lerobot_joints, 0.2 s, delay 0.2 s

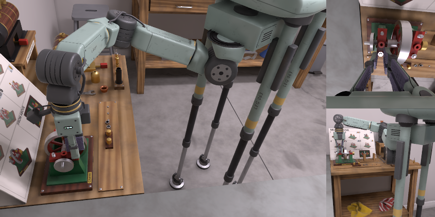R joints 48 106 -81 86 -75 100 70, 773 -28 115, 0 0 -100, -49 -87 0, 15. Torso joints 590. Base. Camera 955 425 666, -56 -51 -65, -73 68 9
{"j1.pos": 47.9, "j2.pos": 105.6, "j3.pos": -80.9, "j4.pos": 86.1, "j5.pos": -74.9, "j6.pos": 99.8, "j7.pos": 69.9, "grip.pos": 12, "t1.pos": 590.1, "forward.pos": 0.0, "left.pos": 0.0, "turn_left.pos": 0.0}

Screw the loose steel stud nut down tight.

{"j1.pos": 47.6, "j2.pos": 108.7, "j3.pos": -84.3, "j4.pos": 85.3, "j5.pos": -71.6, "j6.pos": 97.0, "j7.pos": 109.5, "grip.pos": 8, "t1.pos": 590.1, "forward.pos": 0.0, "left.pos": -0.2, "turn_left.pos": 0.0}
